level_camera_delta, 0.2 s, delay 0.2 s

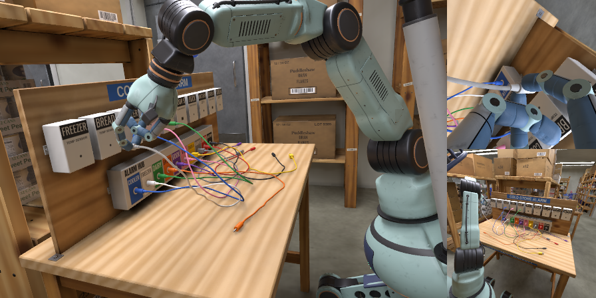R -192 129 573, -54 81 20, -76 -58 28, 17, tips 0 27 100, 11 3 142, -11 2 143. Base. Camera 371, -2 26 97, 100 8 0

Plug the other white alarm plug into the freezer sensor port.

R500500501500500500485t500500500i485497492m515498492 B575476500
